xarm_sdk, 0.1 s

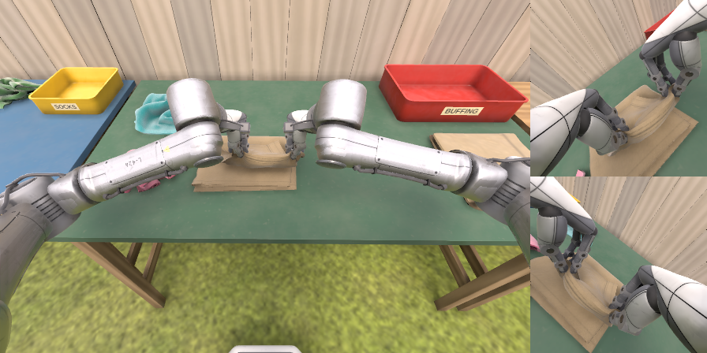R 609 -70 103, 1 11 -99, 98 21 3, 1, tips 16 36 134, 25 52 135, 7 55 136, -11 52 132. L 609 63 104, 1 -10 -99, -97 22 -3, 0, tips 17 -41 134, 27 -55 136, 5 -59 135, -12 -51 131. Base. Head 0 49. Camera 134 0 544, 66 0 -75, 0 -100 0
right.set_servo_cartesian([608.8, -70.2, 103.2, 178.3, -5.9, 102.1])
right.set_gripper_position(11)
right.move_thumb(16.2, 36.1, 133.8)
right.move_index(24.6, 52.3, 135.1)
right.move_middle(7.3, 55.0, 135.8)
right.move_ring(-11.3, 52.1, 131.9)
left.set_servo_cartesian([609.4, 63.0, 103.9, -178.1, -5.5, -103.1])
left.set_gripper_position(0)
left.move_thumb(17.0, -41.2, 133.7)
left.move_index(26.6, -54.6, 135.8)
left.move_middle(5.3, -58.9, 135.2)
left.move_ring(-11.6, -51.4, 131.5)
base.move(0.0, 0.0, 0.0)
head.move(0.0, 48.6)

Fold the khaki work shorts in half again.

right.set_servo_cartesian([593.1, -70.6, 83.3, 179.6, -5.6, 102.0])
right.set_gripper_position(0)
right.move_thumb(20.2, 68.0, 119.8)
right.move_index(19.8, 34.3, 126.4)
right.move_middle(5.7, 43.3, 130.2)
right.move_ring(-11.2, 51.9, 131.4)
left.set_servo_cartesian([594.2, 63.2, 83.0, -179.5, -5.5, -102.9])
left.move_thumb(20.8, -72.2, 119.0)
left.move_index(19.7, -35.3, 126.7)
left.move_middle(5.4, -49.1, 130.1)
left.move_ring(-11.5, -51.1, 131.3)
base.move(-0.1, 0.0, 0.0)
head.move(0.1, 48.7)
